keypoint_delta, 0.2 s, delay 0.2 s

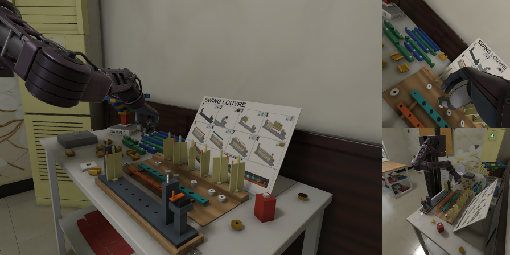R -155 205 775, -3 100 3, 62 0 78, 14, tips 12 26 105, 20 53 105, 6 52 105, -8 34 56, -18 33 50. Base. Camera 1143, 1 23 97, 100 -2 0

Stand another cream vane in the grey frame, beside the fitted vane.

R521498532490499507516500490t500500500i500500500r500500500l500500499 B500500500
